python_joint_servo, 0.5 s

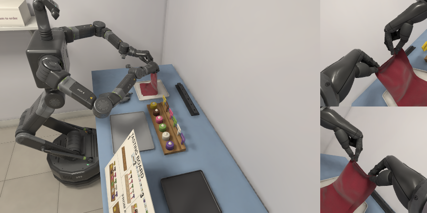R joints 59 34 -54 93 41 -31 21, 639 -60 1011, 51 37 -77, 63 44 63, 0, tips 14 41 125, 24 49 125, 7 51 126, -10 43 56, -22 42 51. L joints 88 37 -97 98 5 -36 87, 631 42 1012, 57 -28 -77, -69 34 -64, 0, tips 17 -45 125, 27 -53 126, 6 -50 127, -10 -43 56, -22 -42 51. Torso joints 289. Base. Camera 300 -1251 1770, 24 72 -66, 96 -26 7
right.servo_j([1.034, 0.588, -0.938, 1.623, 0.723, -0.550, 0.371])
right.gripper.move(0.000)
right.move_thumb(0.014, 0.041, 0.125)
right.move_index(0.024, 0.049, 0.125)
right.move_middle(0.007, 0.051, 0.126)
right.move_ring(-0.010, 0.043, 0.056)
right.move_little(-0.022, 0.042, 0.051)
left.servo_j([1.541, 0.637, -1.695, 1.719, 0.092, -0.624, 1.516])
left.gripper.move(0.000)
left.move_thumb(0.017, -0.045, 0.125)
left.move_index(0.027, -0.053, 0.126)
left.move_middle(0.006, -0.050, 0.127)
left.move_ring(-0.010, -0.043, 0.056)
left.move_little(-0.022, -0.042, 0.051)
torso.move(0.289)
base.move(0.000, 0.000, 0.000)

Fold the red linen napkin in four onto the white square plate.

right.servo_j([1.078, 0.513, -1.035, 1.375, 0.843, -0.377, 0.227])
right.move_thumb(0.020, 0.077, 0.105)
right.move_index(0.018, 0.031, 0.117)
right.move_middle(0.004, 0.032, 0.115)
right.move_ring(-0.010, 0.044, 0.056)
right.move_little(-0.021, 0.042, 0.051)
left.servo_j([1.469, 0.557, -1.696, 1.492, 0.005, -0.493, 1.567])
left.move_thumb(0.020, -0.082, 0.105)
left.move_index(0.018, -0.032, 0.117)
left.move_middle(0.004, -0.031, 0.115)
left.move_little(-0.021, -0.042, 0.051)
torso.move(0.287)
